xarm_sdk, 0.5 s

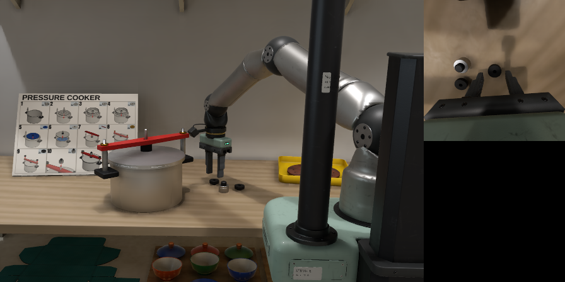R 635 323 44, 0 0 -100, 76 65 0, 46. Base. Camera -830 323 498, 97 1 -23, 1 -100 2
arm.set_servo_cartesian([635.2, 322.8, 43.7, -179.8, -0.1, 130.5])
arm.set_gripper_position(352)
base.move(0.0, 0.0, 0.0)

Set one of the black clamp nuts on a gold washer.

arm.set_servo_cartesian([634.9, 323.7, 13.7, -179.9, 0.0, 130.4])
